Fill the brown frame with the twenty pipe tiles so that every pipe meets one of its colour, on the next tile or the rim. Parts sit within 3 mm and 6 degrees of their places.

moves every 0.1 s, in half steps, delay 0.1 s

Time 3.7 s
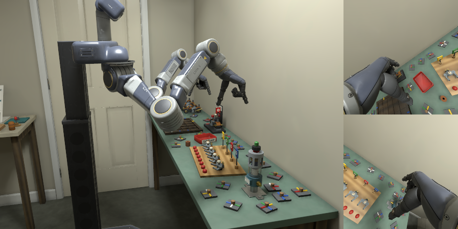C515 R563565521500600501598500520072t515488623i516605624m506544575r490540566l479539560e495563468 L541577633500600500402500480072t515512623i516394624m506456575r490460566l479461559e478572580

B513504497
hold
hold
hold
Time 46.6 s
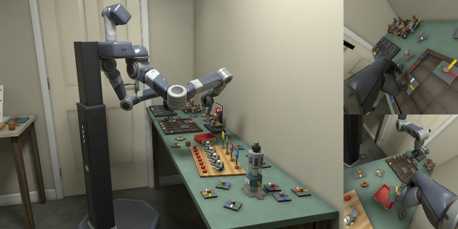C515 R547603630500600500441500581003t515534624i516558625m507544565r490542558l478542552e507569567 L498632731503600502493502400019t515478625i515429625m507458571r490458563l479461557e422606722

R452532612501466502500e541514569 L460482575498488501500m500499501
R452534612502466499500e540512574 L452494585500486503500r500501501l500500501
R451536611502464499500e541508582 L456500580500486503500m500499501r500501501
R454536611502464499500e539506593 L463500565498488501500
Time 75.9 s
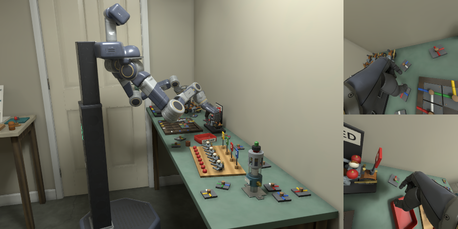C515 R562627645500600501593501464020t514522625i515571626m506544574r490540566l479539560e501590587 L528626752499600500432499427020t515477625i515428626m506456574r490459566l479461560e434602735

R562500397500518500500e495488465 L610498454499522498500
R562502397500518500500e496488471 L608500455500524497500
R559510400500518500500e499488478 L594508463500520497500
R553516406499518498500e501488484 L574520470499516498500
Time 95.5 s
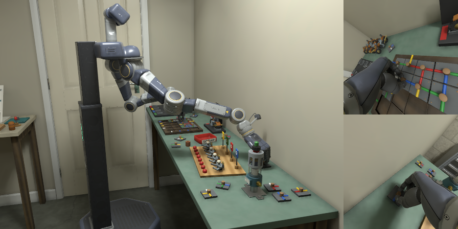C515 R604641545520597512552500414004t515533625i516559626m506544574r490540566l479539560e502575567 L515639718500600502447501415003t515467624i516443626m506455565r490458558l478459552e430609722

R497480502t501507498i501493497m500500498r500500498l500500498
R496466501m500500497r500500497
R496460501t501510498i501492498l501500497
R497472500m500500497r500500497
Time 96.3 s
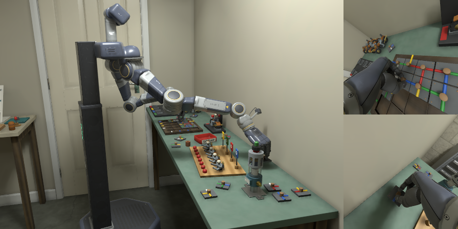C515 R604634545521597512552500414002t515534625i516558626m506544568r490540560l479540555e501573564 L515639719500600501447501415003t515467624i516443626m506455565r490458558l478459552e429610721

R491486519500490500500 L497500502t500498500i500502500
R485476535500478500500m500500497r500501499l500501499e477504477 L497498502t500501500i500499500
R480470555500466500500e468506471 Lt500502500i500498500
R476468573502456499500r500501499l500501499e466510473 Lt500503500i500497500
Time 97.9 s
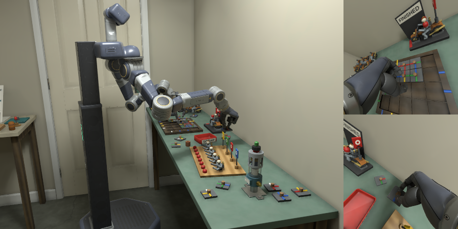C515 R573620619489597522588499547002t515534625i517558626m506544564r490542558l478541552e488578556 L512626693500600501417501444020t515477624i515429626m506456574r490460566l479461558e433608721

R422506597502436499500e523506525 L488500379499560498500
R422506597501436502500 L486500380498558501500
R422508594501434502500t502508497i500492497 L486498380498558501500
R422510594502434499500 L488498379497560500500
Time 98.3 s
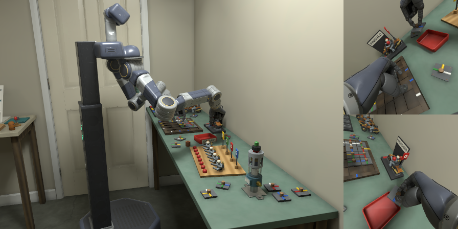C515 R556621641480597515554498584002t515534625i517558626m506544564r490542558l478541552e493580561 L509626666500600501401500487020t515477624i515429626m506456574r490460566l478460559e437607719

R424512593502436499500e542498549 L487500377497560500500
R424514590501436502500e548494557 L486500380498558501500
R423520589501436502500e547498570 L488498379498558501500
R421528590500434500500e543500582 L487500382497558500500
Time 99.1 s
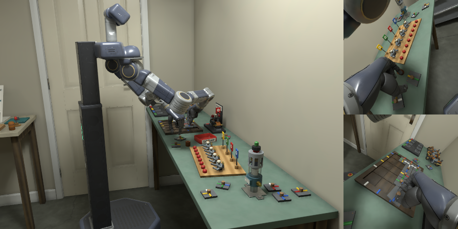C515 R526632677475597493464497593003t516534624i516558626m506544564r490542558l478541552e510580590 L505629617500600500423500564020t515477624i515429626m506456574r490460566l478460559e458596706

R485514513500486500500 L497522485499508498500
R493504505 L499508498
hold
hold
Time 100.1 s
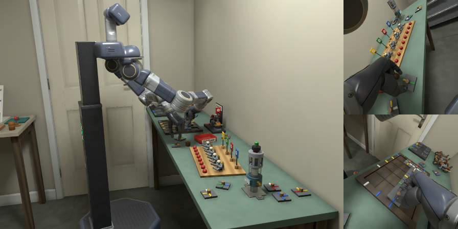C515 R523635680476597492456497590003t516534624i516558626m506544564r490542558l478541552e511580597 L504633614500600500426500568020t515477624i515429626m506456574r490460566l478460559e458595704

hold
R498506501504494492500 L495514503t500495500i500506500
R497512502511490487500 L493530505
R497512502509494491500 L495534503t500495500i500506500
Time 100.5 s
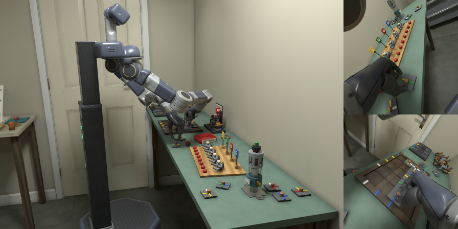C515 R524637680480598493453496588003t516534624i516558626m506544564r490542558l478541552e511580597 L504636614500600500426500568016t515475624i515432626m506456574r490460566l478460559e457596705

R498508501 L497526502500500500500t500495500i500506500
R496504498 L497518502t500496500i500506500
R492502496 L498508501t500496500i501507500
R495502496494500502500t500508498i501492498 L498502501t500496500i501507500
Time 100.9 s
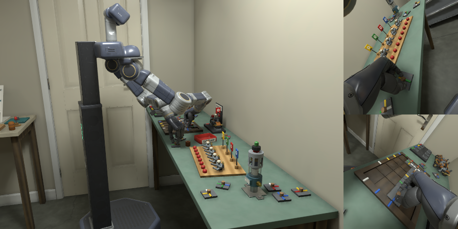C515 R523638680482598496451495587003t516534624i516558626m506544564r490542558l478541552e510582596 L504641615500600500426500568007t515470624i515439626m506456574r490460566l478460559e455598705

R498502501491500504500 Lt500496500i501507500
R500502507492500506500 Lt500499500i500503499
R500500507495500503500 L498498501t500495498i501507497m500500499r500500499l501500499
L498490501t500492497i501508496m500500497r500500497l501500497
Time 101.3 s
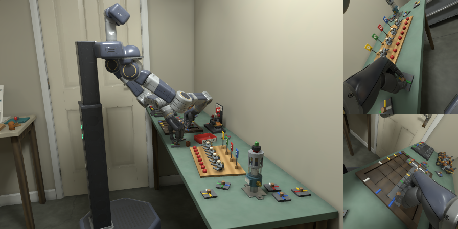C515 R523639680479597490451498587003t516533624i516558626m506544564r490542558l478541552e511581598 L504641615500600500426500568004t515469625i516443626m506456574r490460566l478460559e455598705

R500500503 L497480500t500490497i501509497
L498468501t501491498i501508498m500500497r500500497
L498462501m500500497r500500497l500500498
L498474501m500500497l500500498
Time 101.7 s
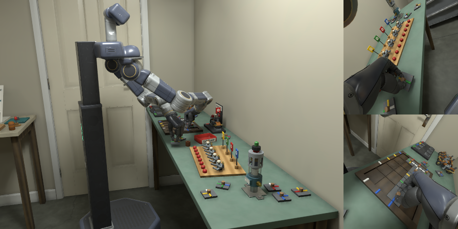C515 R523639680479597490451498587003t516533625i516557626m506544564r490542558l478541552e511581599 L504636615500600500426500568003t515467624i516443626m506456571r490460563l479460557e456597705

Lm500500497r500500497l501499498
Lm500500497r500499497l501499498
hold
Rt499507498i501495498 Lm500500497r500499498l500499498
R498498501t500502499i501498499
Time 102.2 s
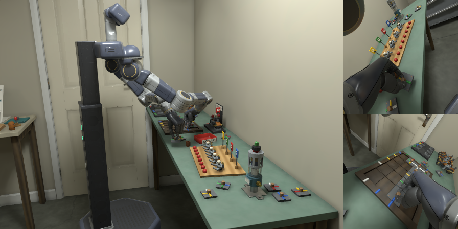C515 R523639680479597490451498587003t516533625i516557626m506544564r490542558l478541552e511581599 L504634615500600500426500568003t515468624i516443626m506456566r490459559l479459553e457596705

R498496501t500499500i500501500 L498496504
Rt500498500i499502500 L498486518500492500500e501500512
Rt500497500i499503500 L495476535500482500500e497504520
R496496501t500496500i499504500 L495478555500472500500
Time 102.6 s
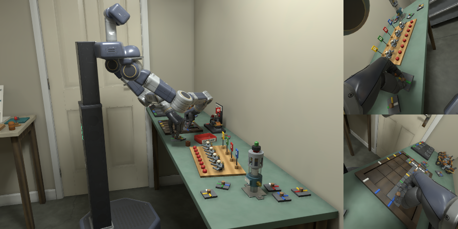C515 R524639681479597490451498587006t516531625i516559626m506544564r490542558l478541552e511581599 L504632617500600500423500564003t515468624i516443626m506456565r490459558l479459552e457597706

R496492501t499490500i499512500m500501503r500500502l501498502 L496486574500464500500
R497484500t499493500m500500504l501498503 L495492594500454500500
R500476497r500499506l500499506 L496496608500446500500
R511474487500506497500m500498505 L496500616500442500500
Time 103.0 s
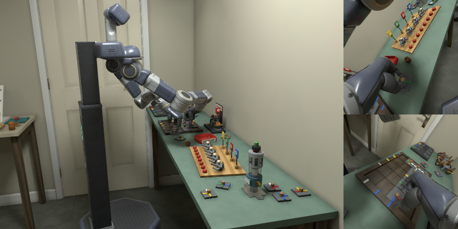C515 R524636680479597490451498587020t515523625i515570626m506545567r490542560l479539555e512581599 L504630635500600499408500538003t515468624i516443626m506456565r490459558l479459552e449602713

R523474474502512496500r500499505l500500503e502488469 L494500617502442499500e436528523
R540474457504516495500m500499504l500500502e499488457 L494500617502442499500
R557476442504520492500e493490449 L496500616503442500500
R573478426505524489500m500500502r500500501e486492442 L496502616503442500500
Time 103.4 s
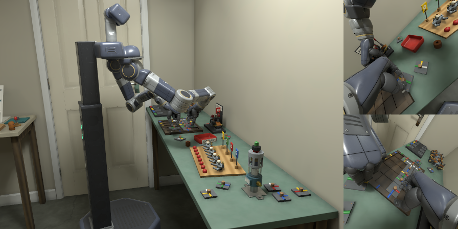C515 R531631673482598494460498592020t515522625i515572626m506543572r490540565l478539559e512578592 L503629661501600499400501495003t515468624i516443626m506456565r490459558l479459552e434609718

R586478417505528487500m500501502l501500500e483492441 L497502617502440499500
R593480420504530485500e486490453 L496500618502440499500
R598484428502528486500e498484472 L494500617503442500500
R608492445499526488500e513478501 L494500617501442502500
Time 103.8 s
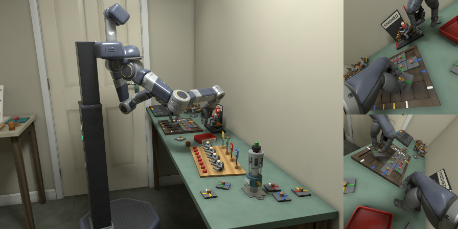C515 R551627656491600501481498598020t515522625i515572626m506543574r490540566l479539559e508577579 L503629686502600500412501452003t515468624i516443626m506456565r490459558l479459552e423612717

R613500462497524490500e527474525 L496502616501442502500
R596512473497520490500e526480533 L497508603503450500500
R575524478497518492500e520488535 L496516584502460499500
R547528484498512494500 L494524558502470499500
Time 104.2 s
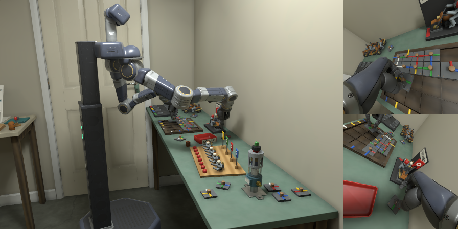C515 R574628647498600500498499600020t515522625i515572626m506543574r490540566l479539559e512572582 L503631710501600501438501421003t515468624i516443626m506456565r490459558l479459552e420613718

R523524491499508496500 L495530538502480499500
R508514497 L498520521502490499500
R500504500
hold
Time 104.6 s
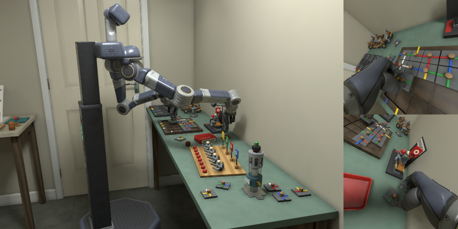C515 R580633645500600500503500600020t515522625i515572626m506543574r490540566l479539559e514572586 L502636717502600501449502414003t515467624i516443626m506456565r490459558l479459552e418613717

hold
hold
hold
R496498501
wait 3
R498514501t500506500i500493500 L496506498493500505500
R500530500 L495514496489500508500
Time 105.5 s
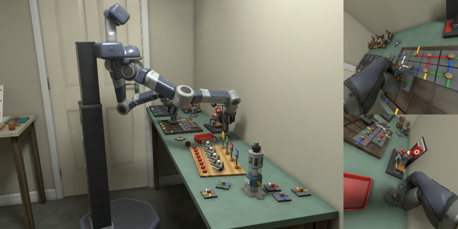C515 R580633645500600500503500600020t515522625i515572626m506543574r490540566l479539559e513572586 L502636717502600502449502414003t515468624i516443626m506456565r490459558l479459552e418613717

R500532500i500493500 L497512500492500506500
R498526501500500500500t500505500i501493500 L498506501
R496516501t500505500i501493500 L500504503
R496506501i501493500 L502502506
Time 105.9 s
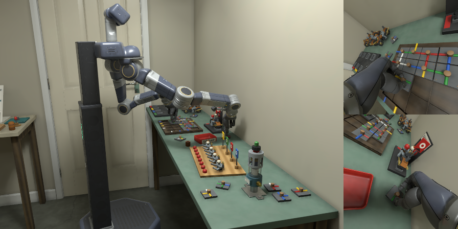C515 R580640645500600500503500600010t515528625i515564626m506543574r490540566l479539559e513574589 L502638716497600496449495414003t515467624i516443626m506456565r490459558l479459552e419613717

Rt500505500i501493500 L501502504505500497500
R498500501t500505500i501493500 L497502500508500494500
Rt500503499i500495498 L493502497508500494500
R497498500t500507497i501491496m500500498r500500498l500500498 L495502496507500495500
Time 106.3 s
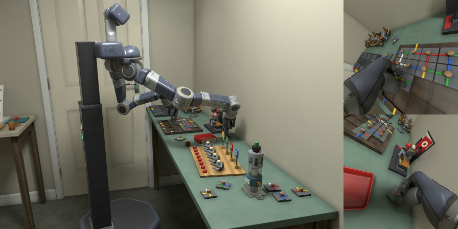C515 R580641645500600500503500600003t515532625i516558627m506544574r490540566l479539559e513575590 L502639716500600499449499414003t515468625i516444626m506456564r490459558l479459552e418613717

R497492500t500508497m500500497r500500497
R497480500t501511497i502491497m500500497l500500497 Lt502491498r500499499
R498466501t501510498m500500497r500500497
R497462500m500500497r500500497l501500498
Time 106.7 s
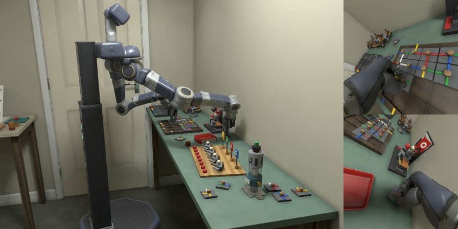C515 R580639645500600500503500600003t515532624i516556626m506544571r490540563l479539557e513574589 L502639716502600502449503414003t515468625i516444626m506456564r490459558l479459552e416614716

R497474500i501490497m500500497l501501498
Rm500500497r500500497l500501498
hold
Rm500500497r499501498l500500498
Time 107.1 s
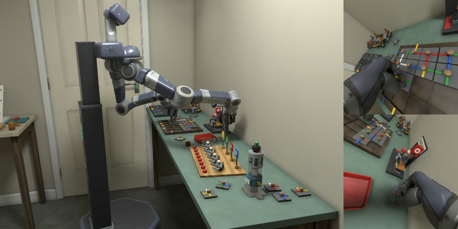C515 R580634645500600500503500600003t515533625i516557626m506544568r491540560l479540555e513573587 L502639716501600502449503414003t515468625i516444626m506456564r490458557l479458552e416614716

R497496502 Lt502494498i501506498
R497490502500504500500 Lt500498499i500502499
R494482502500508500500t502509497m500501499r500501499l500501499e500492486 L497498500t500501500i500499500
R492472503500512500500 Lt500502500i500498500
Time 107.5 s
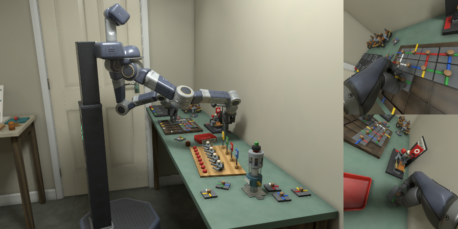C515 R580633645500600500505500600003t515533625i516557626m506544565r490541558l479540553e513573587 L502639716501600502449503414003t515468624i516443626m506456564r490458557l479458552e416614716

R489464505500518500500 Lt500503500i499497500
R481456508499532498500 L498496501t500504500i499496500
R469456512499546498500 L497492502t500511500i499487500m500501504r500501504l500501502
R457468516500560500500 L496484501t500507500m500501505l501503503
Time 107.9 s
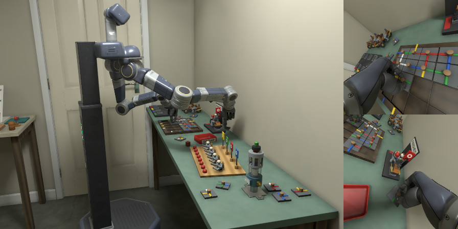C515 R578626646500600499520501598003t515533624i516556626m506545564r490542558l478541552e511572579 L502639716501600502449503414008t515471624i515440626m506456564r490458557l479458552e416613716

R445484519498568501500e459534466 L498478501t500504500i500492499m500500504l501503504
R439492521500570500500e456558490 L503470508500504500500m500500502r500500502
R441498524500574500500e462556505 L509462516501510502500m500500502r500500502
R444502528500576500500 L520458532502524503500m500500502l500500502
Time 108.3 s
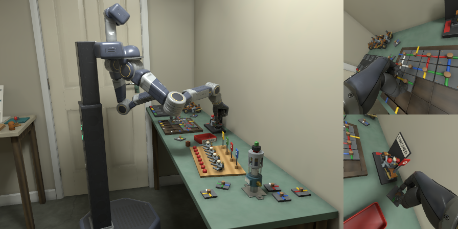C515 R567622650500600499564501577003t515533624i516556626m506545564r490542558l478541552e502579571 L502634716501600502448503415020t515478625i515429625m507456569r490459561l479462556e418613717

R447504535500576500500 L534458552503540505500m500500502r500500502
R451506542500576500500 L550470575506556508500m500500502r500500502
R455510547498576501500e519526579 L565486591509572509500m500500502r500500502l500500501
R456514548498578501500e525516595 L570498600510580507500m500500502r500500502l500500501e519470572
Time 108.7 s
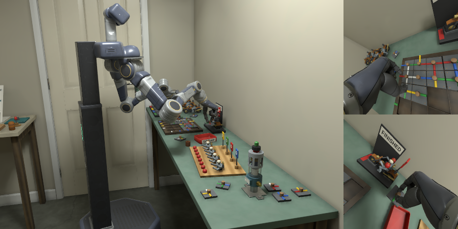C515 R556623657499600500595501530003t515533624i516556626m506545564r490542558l478541552e498589579 L510626727498600505425502434020t515478625i515429625m507457572r490459564l479462558e423610724

R457516550497578500500e523510606 L572500601512580506500m500500502
R457518550497578500500e519506614 L570500602512580504500r500501501l500499501
R457520550498580501500e512500617 L569500601513580501500
R459522549500580500500e502496616 L562506591510572497500
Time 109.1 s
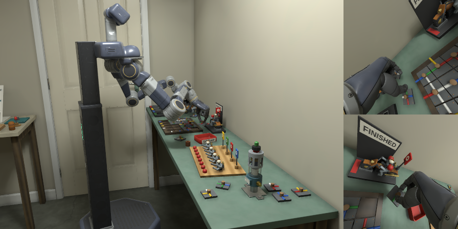C515 R547626668499600500596501471003t515533624i516556626m506545564r490542558l478541552e503592601 L527626750498599515401499489020t515478625i515429625m507457574r490459566l479462559e429602741

R462522547500578500500e493492611 L553514578509560496500
R466522539501568502500e499480592 L538526557508544497500
R472522530500558500500e519456565 L523536533505530497500
R483518517500546500500e521456547 L510528515503516498500
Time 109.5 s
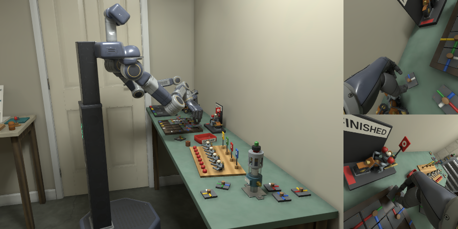C515 R538632678498600501565502424003t515533624i516556626m506545564r490542558l478541552e503590624 L539629768507597521406499534020t515478625i515429625m507457574r490460566l479461559e437589752

R491514511502534499500e507474534 L502510503
R492508506503520500500
hold
L498500497
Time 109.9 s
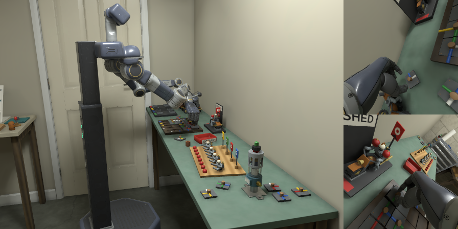C515 R536635682499600501542502409003t515533624i516556626m506545564r490542558l478541552e505584631 L541633770510597522409500541020t515478625i515429625m507457574r490460566l479461559e439588752

R500500497
hold
hold
hold
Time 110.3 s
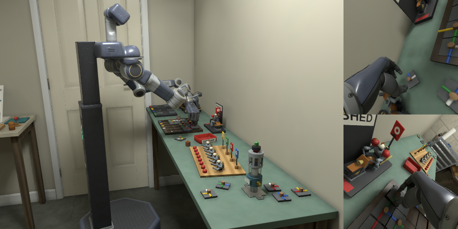C515 R536635682498600502542502409003t515533624i516556626m506545564r490542558l478541552e505584631 L541633770509597522409500540020t515478625i515429625m507457574r490460566l479461559e439589752

R501500494 L499498496
hold
L499498496
R499498498
hold
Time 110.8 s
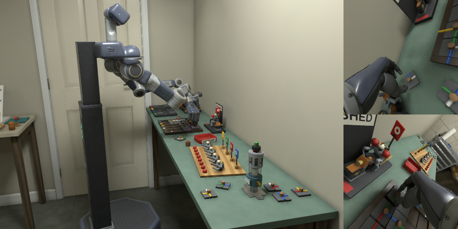C515 R536636682498600502542502409003t515533624i516556626m506545564r490542558l478541552e505584631 L541633769509597522408500540020t515478625i515429625m507457574r490460566l479461559e439589752

R499500498 L498500497t500494500i500504500
R499506498505494504500 L498514497
R502514499509490509500 L497528500500502500500t500494500i500504500
R500512497 L499530498t500495500i500504500
R500508497501498502500 L499526498t500495500i500504500
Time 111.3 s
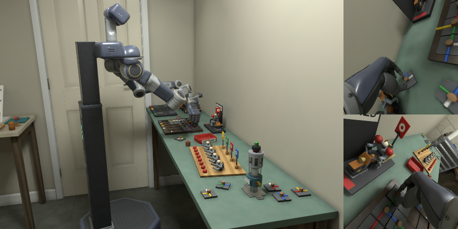C515 R536638682495600505545507411003t515533624i516556626m506545564r490542558l478541552e505585629 L540638769509597522409500541012t515472625i515433625m507457574r490460566l479461559e439589751

R502504496 L498516497t500495500i500504500
R504500495 L498506497t500495500i500504500
R502500496498500494500 Lt500495500i500504500
R499502498496500491500 Lt500495500i500504500
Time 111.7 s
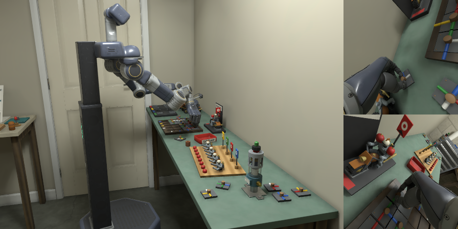C515 R537638681495600505546507411004t515532624i516556626m506545564r490542558l478541552e505585629 L540641769510597522409500541004t515466625i515438625m507457574r490460566l479461559e439590750

R496502501494500492500 L499500498
R494502502495500493500 L499498498t500496498i500504498m500500499
L499490498t501494497i501506498m500500497r500500497l500500497
L499480498t501493497l501500497
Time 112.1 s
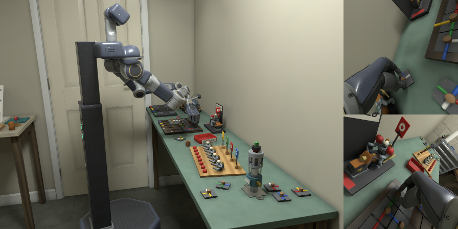C515 R536639682500600501546501411003t515532624i516556626m506545564r490542558l478541552e504585631 L540641769510597522409500541001t515464625i515439625m507457574r490460566l479461559e439590750

L499466498t500492498i501507498m500500497r500500497
L499462498i501508498m500500497r500500497l501499498
L499474498m500500497l500500498
L499490498t501492498m500500497r500500497l500500498
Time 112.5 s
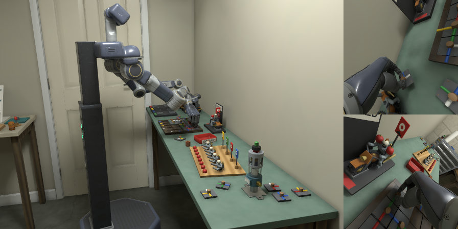C515 R536639682500600501546501411003t515532624i516556626m506545564r490542558l478541552e504585631 L541635769510597522409500541001t515464624i515439625m507457570r491460562l479460556e439589751

Lm500500497l500500498
hold
Rt500507499i501494498 Lm500500497r499499498l500499498
R498498497t500502500i500498500
Rt500499500i500501500
R499498498t500497500i500502500 Lm500499499r500498499l500499499
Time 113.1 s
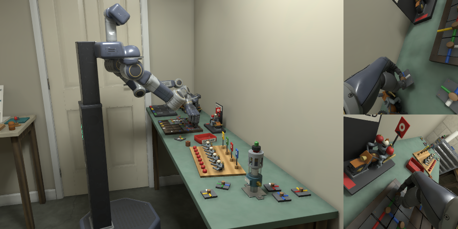C515 R536639682500600501546501411004t515532625i516557626m506545564r490542558l478541552e504585630 L541634769510597522409500541001t515464624i515439625m507456565r490460558l479459552e439589751

Rt500496499i500503499
R499496498t500496500i499505500
R498490497t500490500i499513500m500499505r500498503l500500502 L497494495500498500500
R498482497t500494500i499512500m500500504r500497504l500500503 L491484480500496500500
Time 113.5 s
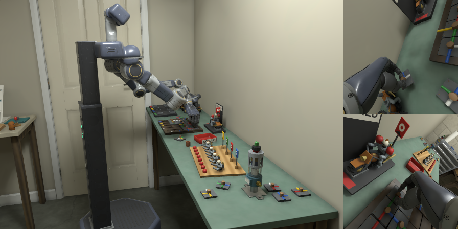C515 R536638682500600501546501411011t515528624i516561626m506545565r490542558l478541552e504585631 L541634769510597522409500541001t515464624i515439625m507455564r490458557l478459552e439589751

R501476494i500508499m500499507r500499506l500499504 L482478464500494500500
R502474479m500499505l500500503e523480481 L476478446502490499500
R504476460500502500500r500501503l501498503e541462461 L468484427500486500500
R508476438501506502500m500500502r500500502l501499503e552450441 L460492408500482500500
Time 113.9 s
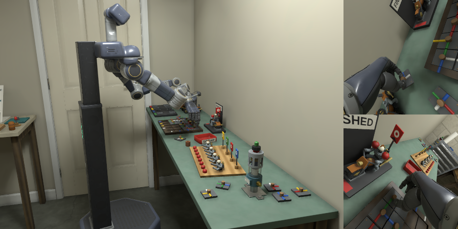C515 R536634680500600501546501411020t515522624i515571625m507543572r490540563l478541556e506583628 L537631762509597523407500536001t515464624i515439625m507455564r490458557l478459552e434593750

R511472419500508503500m500500502r500500502e550446425 L454498393500480500500
R512472396500508503500e540448408 L450500388500480500500
R512472381500508503500e527456395 L451498390500478500500
R511474377500510503500e513462390 L451498390500478500500
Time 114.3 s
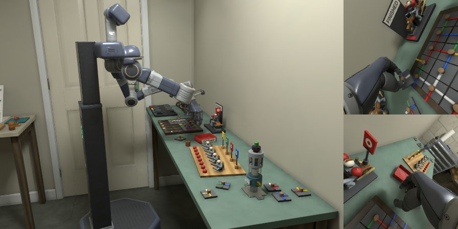C515 R539628660499600501541502409020t515522624i515571625m507543574r490540566l479539559e517572611 L526630738506597524402501521001t515464624i515439625m507455564r490458557l478459552e426603740

R512478379500510503500e508448394 L451500390500478500500
R511480380498512501500e506422401 L453500391500478500500
R509480378498512501500e499406408 L451498393500480500500
R508480379498512501500e483420407 L451498393500480500500
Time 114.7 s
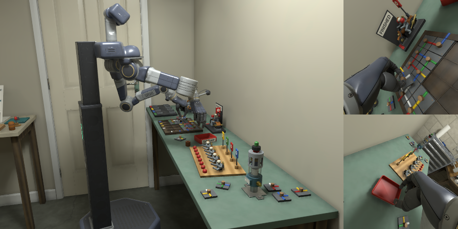C515 R542623633499600501533502406020t515522624i515571625m507543574r490540566l479540559e518560587 L515630713502597524400501504001t515464624i515439625m507455564r490458557l478459552e421610727

R508482379498512501500e466450407 L451500393500478500500
R507486382500512500500e454470410 L451500393500478500500
R507488385500512500500e449480421 L453502396500480500500
R508490384499512498500e444482427 L459508411499482498500
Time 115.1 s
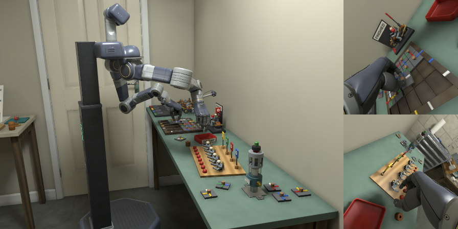C515 R543620606498600502524502403020t515522624i515571625m507543574r490540566l479540559e511547566 L504630689499597524401502488001t515464624i515439625m507455564r490458557l478459552e422612720

R507492382499512498500e440478432 L466516428499484498500e534494483
R507494382500512500500e441476441 L473526448500488500500
R507494382500512500500e439482448 L481528467500492500500
R507494382499512498500e442484456 L491516484
